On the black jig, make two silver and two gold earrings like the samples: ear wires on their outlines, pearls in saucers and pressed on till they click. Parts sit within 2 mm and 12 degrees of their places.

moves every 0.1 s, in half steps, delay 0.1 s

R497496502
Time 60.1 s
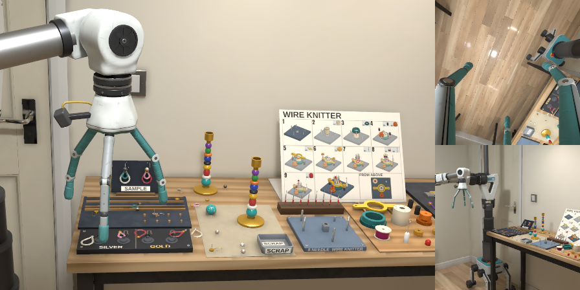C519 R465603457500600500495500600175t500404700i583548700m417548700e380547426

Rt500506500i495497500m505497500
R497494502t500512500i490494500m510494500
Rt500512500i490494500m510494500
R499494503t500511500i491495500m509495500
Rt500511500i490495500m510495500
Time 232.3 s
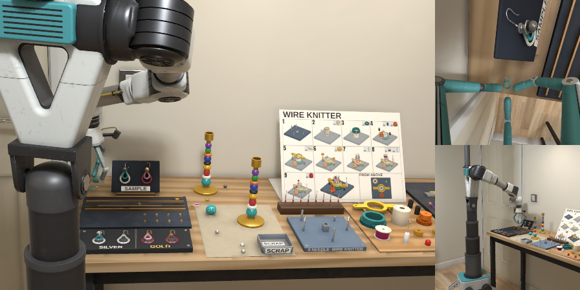C519 R414678638501600504479504402025t500481667i516510667m484509667e475574574

R499504498
hold
hold
hold
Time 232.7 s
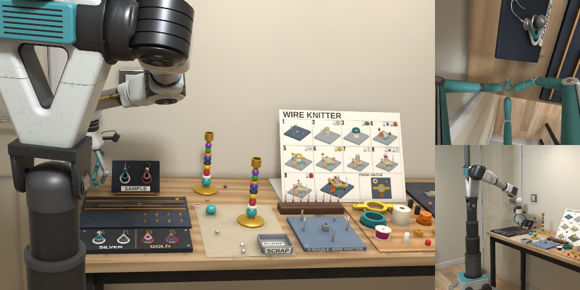C519 R413680638501600504480504402025t500481667i516510667m484509667e474574574

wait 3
R498508497
R496518498
R496526498
R496528498
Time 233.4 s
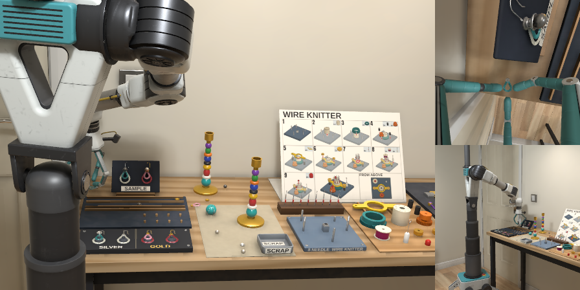C519 R414681638501600505479505402025t500481667i516510667m484509667e474575574

R498520497
hold
hold
Rt500502500i498499500m502498500
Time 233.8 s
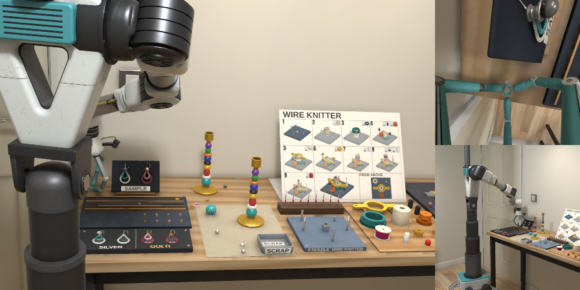C519 R413684638501600504479504402025t500481667i516510667m484510667e472577573

Rt500505500i496498500m504497500
hold
Rt500504501i496498501m504498501
Rt500504501i496498501m504498501
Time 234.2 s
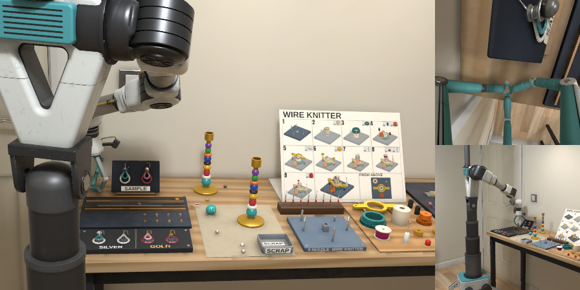C519 R413685638501600505479505402017t500486667i513508667m487507667e471577573

Rt500500501i500499500m501500500
Rt500502498i497498497m503498497
Rt500503497i496497496m504497496
hold
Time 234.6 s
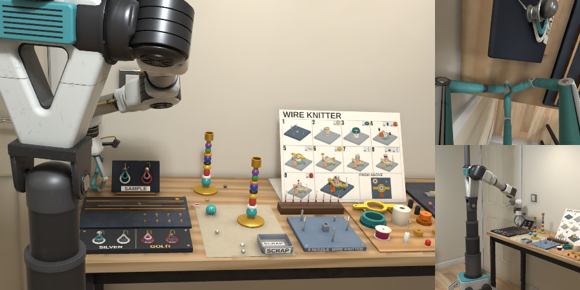C519 R413684638501600505479505402014t500487667i512507667m489507667e472577573

Ri496497498m504498498
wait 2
R499486498
R501474495
R507464477500490500500e549480512
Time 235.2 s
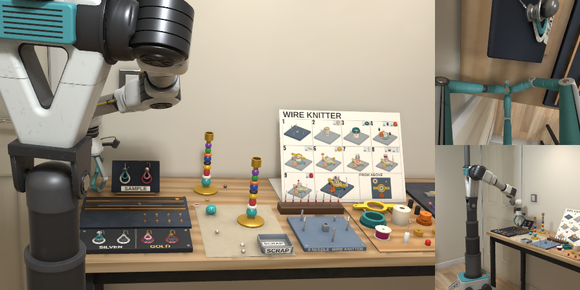C519 R413684638501600504479505402014t500487667i512507667m489506667e472577573

R519462454500480500500e578478514
R535470423500464500500e608480510
R546478402500452500500
R555484386497444499500
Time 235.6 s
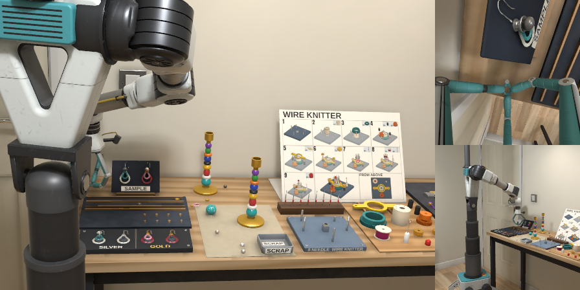C519 R416679633500600505488505401014t500487667i512507667m489506667e483574575

R555486378497442499500
R556488376497440499500
R556490376497440499500
R557490373497440499500
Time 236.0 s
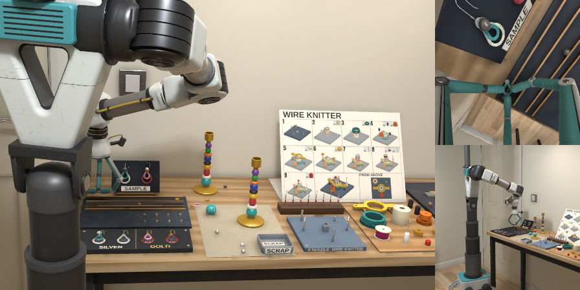C519 R425677615499600505519505402014t500487667i512507667m489506667e502572573

R558490375497440499500
R556488376498440501500
R556488376498440501500
R556488376498440501500
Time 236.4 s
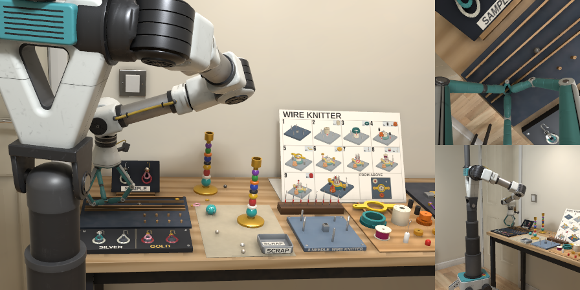C519 R434676596498600504549505413014t500487667i512507667m489506667e517569569

R556490376498440501500
R556490376498440501500
R555490378500440500500
R554488384500442500500
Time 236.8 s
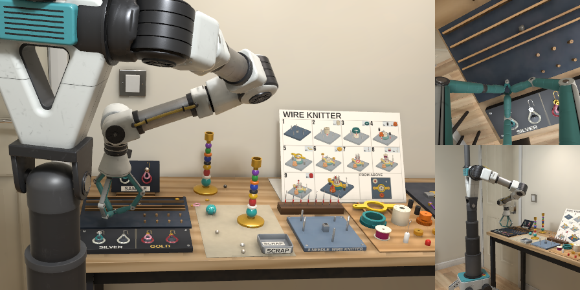C519 R444674574496600503577505437014t500487667i512507667m489506667e532566562

R549490394500448500500
R538500415500458500500
R526508438500472500500
R513510464499484498500
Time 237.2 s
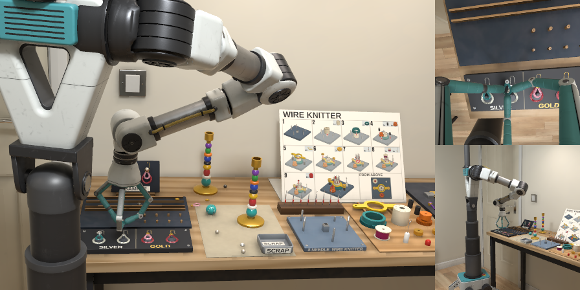C519 R451673560495600502591505458014t500487667i512507667m489506667e538564558

hold
hold
hold
hold
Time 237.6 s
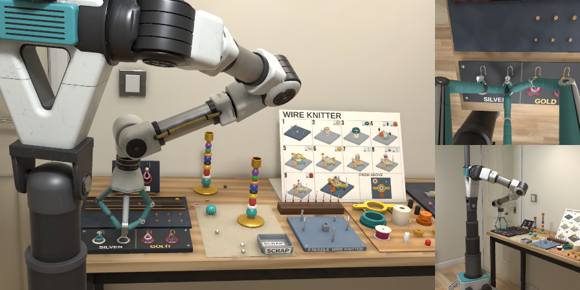C519 R453675556495600502593505465014t500487667i512507667m489506667e539565556

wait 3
R498504497
R498510497i495498498m503497498
R498516497500502500500
R499518498
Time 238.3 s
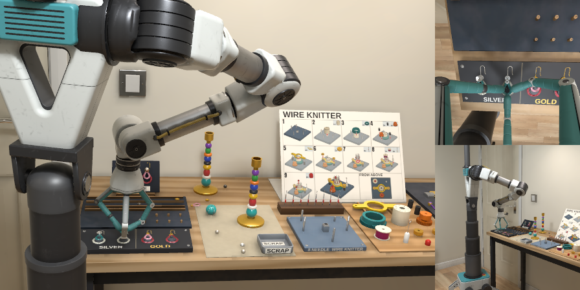C519 R453676555496600501593505465014t500487667i512507667m489506667e539565556

R499520498
R499520498
hold
hold
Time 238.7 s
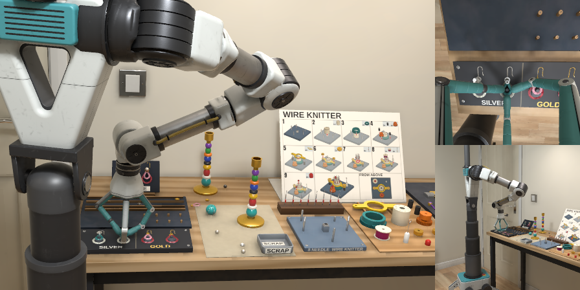C519 R453679555496600501593505464014t500487667i512507667m488506667e539567556

hold
hold
hold
Rt500502499i497498499m503499499
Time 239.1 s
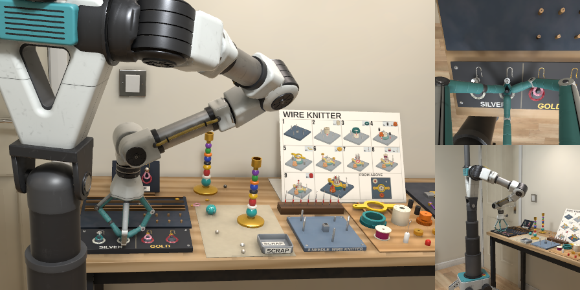C519 R454680555496600501593505464014t500487667i512507667m488506667e538567556

Rt500501500i499499500m501500500
Rt500499500i501500500m499500500
Rt500498500i501501500m498501500
Rt500497500i502501500
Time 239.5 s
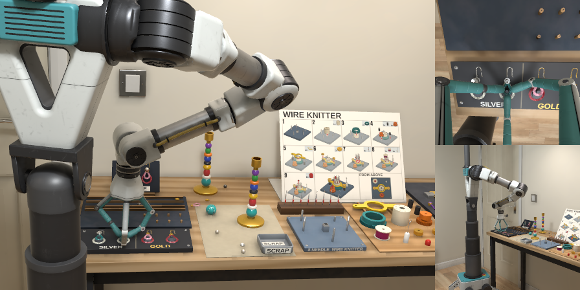C519 R454680555496600501593505464014t500487667i512507667m488506667e538567556

Rt500496500i503502500m496503500
Rt500496500i503501500
Ri502501500
hold
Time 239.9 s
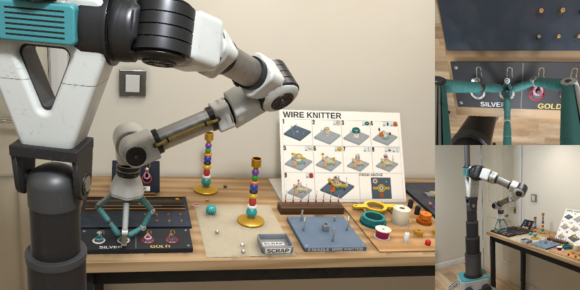C519 R454680555496600501593505464023t500482667i515509667m484509667e538567556

R497484499
R502472499500502500500t500502500i498498500m502499500
R523468500500514500500t500501500i498499499
R549474501500530500500t500503499i495497498m505498498e558486449
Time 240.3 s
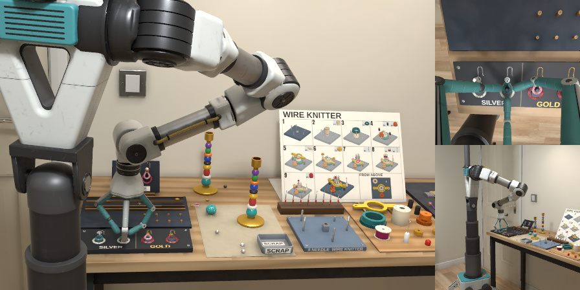C519 R454677555495600502593505463022t500482667i515509667m484509667e539566556

R581482503500548500500t500499500i500500501m500501500e584492415
R604490506499560498500t500502499i498499499m502499499e594492395
R618496506499570498500t500501501i501501501m500500501e592484389
R623498508499574498500t500501500i498499499m501499500
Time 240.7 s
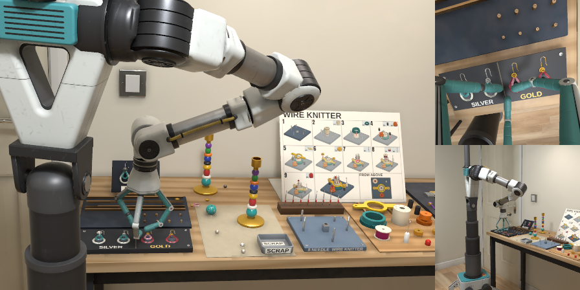C519 R466675556496600502581505441018t500483666i513507666m487508666e549565546

R626498508501574497500t500502499i496497499m504498499
R628498507501574497500t500501501i501500501m500500501
R628498507501574497500t500500501
R628498507502576499500
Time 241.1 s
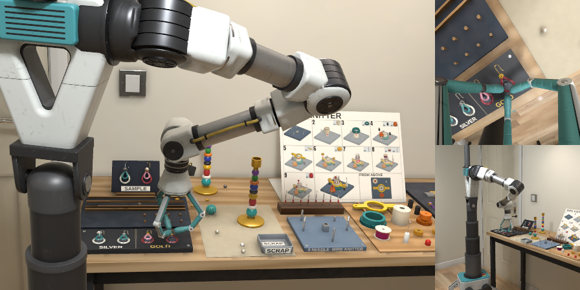C519 R486675558498600503551504414015t500485667i511506667m489507667e562561529

R626496508502576499500
R626496508502576499500m499500500
R625498507502576499500
R625498507502574499500
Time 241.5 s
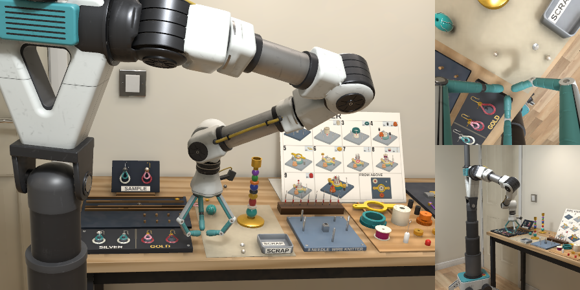C519 R507675560499600504512504401018t500484667i513507667m487508668e570554514

R621498507502572499500
R612502508502566499500
R585514505502550499500
R555526502502532499500
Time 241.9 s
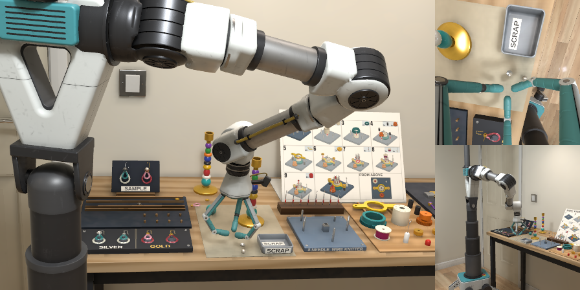C519 R526675561501600505474505404018t500484667i513507667m487507668e573549503

R526524501502516499500
hold
R502504499
hold
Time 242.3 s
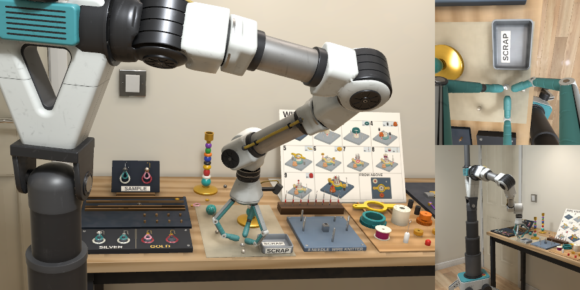C519 R531679561502600505465505407018t500484667i513507667m487507668e574549501

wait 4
R497508499
R497518502
R497526502
R497528502e495510519
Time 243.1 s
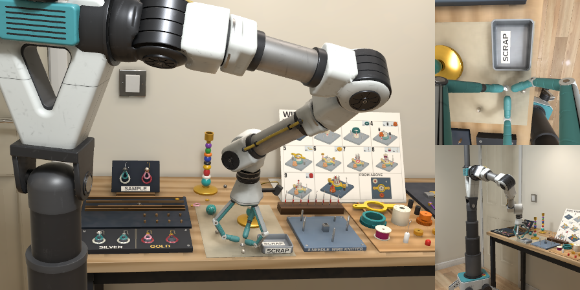C519 R531680562502600505464506407018t500484667i513507667m487507668e573550502

R497520499
hold
hold
Rt500502500i498499500m502499500
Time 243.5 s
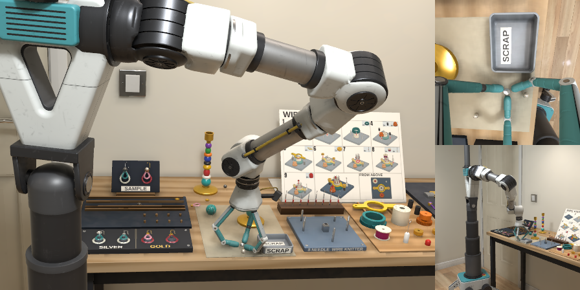C519 R531684562502600505464505407018t500484667i513507667m487507667e573551504

Rt500505500i496498500m504498500
hold
Rt500504501i496498501m504498501
Rt500500501i499500500m501500500
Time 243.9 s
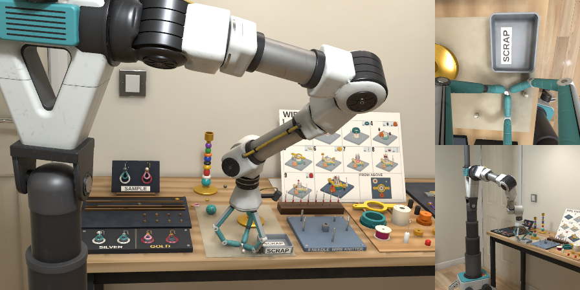C519 R531684562502600505464506407011t500489667i510506667m490506667e573551504

Rt500501499i497499499m502499499
Ri498499498m502499498
hold
R498498497
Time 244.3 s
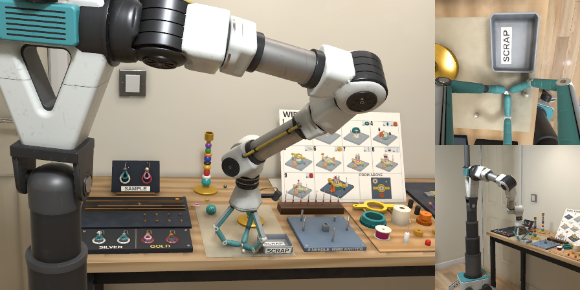C519 R531684562502600505464506407009t500489667i510506667m490506667e573551504

R498496497
hold
R497496499
hold
